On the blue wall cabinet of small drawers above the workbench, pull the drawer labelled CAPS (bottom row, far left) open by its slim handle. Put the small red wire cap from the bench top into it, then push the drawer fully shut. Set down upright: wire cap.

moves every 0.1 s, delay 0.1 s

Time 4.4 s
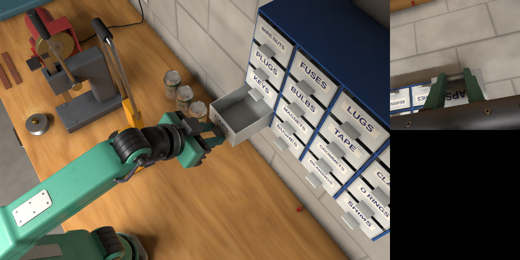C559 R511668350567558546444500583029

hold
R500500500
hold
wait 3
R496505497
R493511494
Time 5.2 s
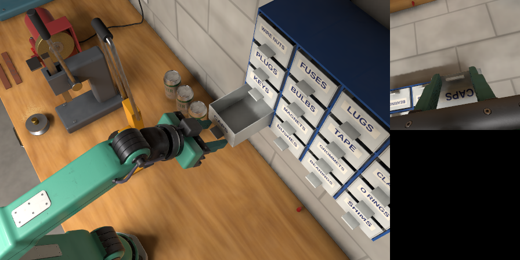C559 R511668350567558546444500583048

R492524489500502500500
R497537487500503501500
R511549488500506501500
R525557491499507501500
R536561494499508501500
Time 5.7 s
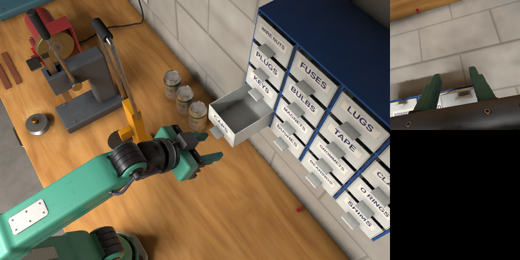C559 R509679346568558544446500584048

R540562495499508502500
R541561495499507502500
R543561495499507502500
R544560496499506501500
R545559496499506501500
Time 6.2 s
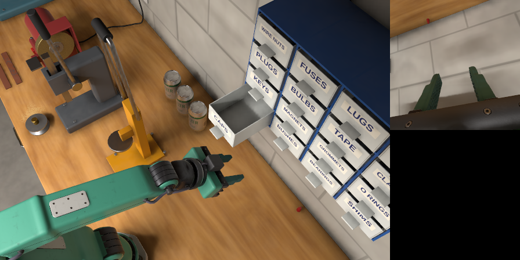C559 R526704344571560536456500590048

R546559497499506501500
R547558497500506501500
R548557498500505501500
R549556498500505501500
R550555499499504501500
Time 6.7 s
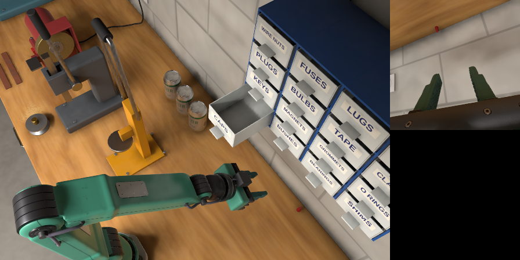C559 R545729343573562529463500593048

R550555500499504501500
R551555500499504501500
R551554500
R549552500500503501500
R545548500500503500500
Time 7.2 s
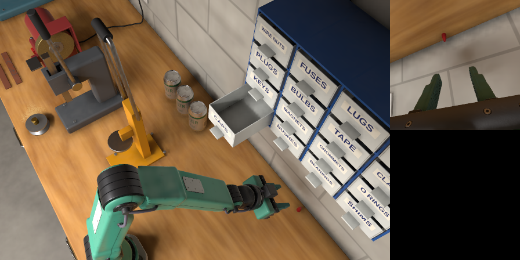C559 R565752344573564524468500595048

R535537500
R525526500500501500500
R514513500
hold
R502502500
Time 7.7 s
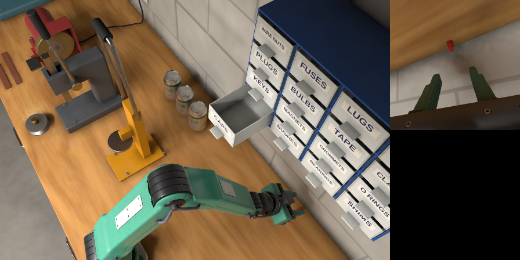C559 R579766344573564522471500596048

hold
hold
hold
R502504501500500500482
R505510502500500501500
R509520503
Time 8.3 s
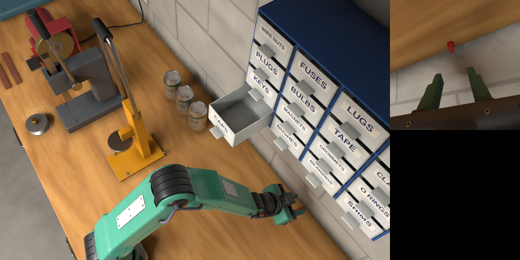C559 R580768344573564522471500596032

R512528504
R513529504500500501500
R511526504
R509520503
R506515502
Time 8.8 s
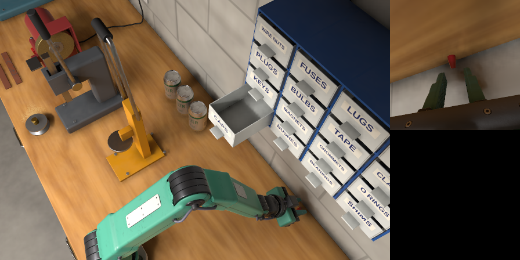C559 R584778345572565522471500596030

R504509501
hold
hold
R500500500500500500478
hold
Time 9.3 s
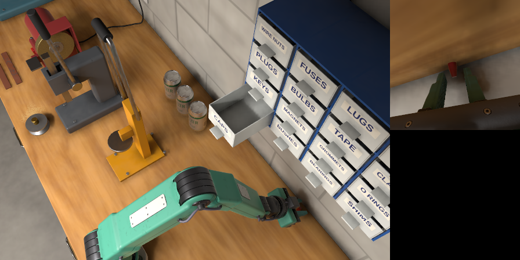C559 R586781346572565522471500596030

hold
hold
R500500500500500500497
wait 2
R499493500
R497484499
R491469498
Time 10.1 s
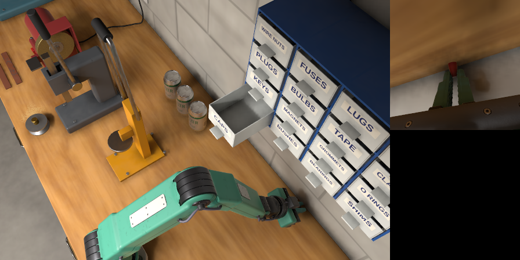C559 R586781346572565522471500596010

R482457497
R469450497500499500500
R457449496500498500500
R449451496
R445453495500497501500
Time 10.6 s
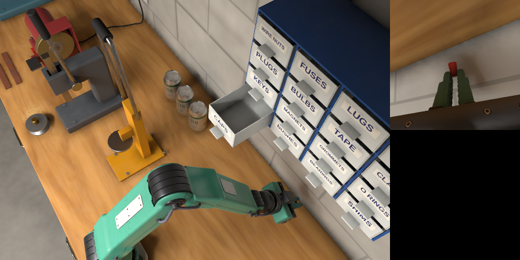C559 R575762344572565523470500595010

R444454495500497501500
R443454495499497500500
R443454495500496500500
R443454496500496500500
R444453496500496501500
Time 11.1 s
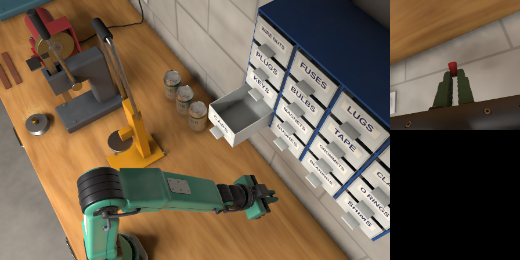C559 R554744342571565525467500594010

R446451497500496501500
R449448498500496500500
R452445499500495500500
R456441500500495500500
R460439501500495501500
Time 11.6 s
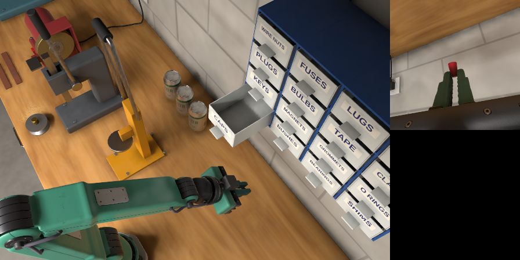C559 R532723340570565530461500592010

R464436502500495501500
R468434503500495500500
R472431504500495500500
R476429505500495500500
R479428506500495500500
